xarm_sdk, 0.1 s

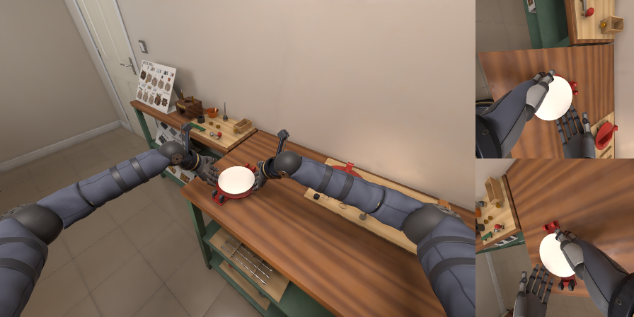R 607 -9 111, 36 88 -30, 39 -43 -81, 30, tips 55 104 74, 27 144 97, 5 153 102, -17 145 98, -40 123 85. L 612 34 112, 11 -95 -30, -49 -32 81, 29, tips 56 -104 74, 27 -143 97, 4 -153 103, -16 -143 99, -40 -123 85. Base. Head 0 40. Camera 133 0 561, 77 0 -64, 0 -100 0
right.set_servo_cartesian([606.8, -9.0, 111.4, -110.2, -29.9, -12.0])
right.set_gripper_position(261)
right.move_thumb(55.2, 103.8, 74.5)
right.move_index(26.8, 143.5, 96.8)
right.move_middle(5.3, 153.2, 102.2)
right.move_ring(-16.8, 144.8, 97.9)
right.move_little(-40.3, 123.2, 84.8)
left.set_servo_cartesian([611.7, 34.1, 112.4, 110.6, -29.9, -3.8])
left.set_gripper_position(257)
left.move_thumb(56.0, -103.8, 74.3)
left.move_index(26.8, -143.0, 96.9)
left.move_middle(4.1, -152.7, 103.2)
left.move_ring(-15.9, -143.4, 99.5)
left.move_little(-39.8, -123.0, 85.0)
base.move(0.0, 0.0, 0.0)
head.move(0.0, 40.2)

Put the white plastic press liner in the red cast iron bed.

right.set_servo_cartesian([607.9, -10.0, 108.9, -109.6, -29.6, -12.2])
right.set_gripper_position(256)
right.move_thumb(55.3, 103.8, 74.5)
right.move_index(26.8, 143.4, 96.9)
right.move_middle(4.2, 152.1, 103.6)
right.move_ring(-18.3, 145.3, 96.6)
right.move_little(-40.3, 122.9, 84.2)
left.set_servo_cartesian([612.7, 33.2, 108.2, 109.5, -29.7, -3.5])
left.set_gripper_position(254)
left.move_thumb(55.4, -103.7, 75.0)
left.move_middle(3.5, -152.1, 103.7)
left.move_ring(-18.9, -143.4, 99.5)
left.move_little(-40.1, -123.0, 84.7)
head.move(-0.1, 40.2)
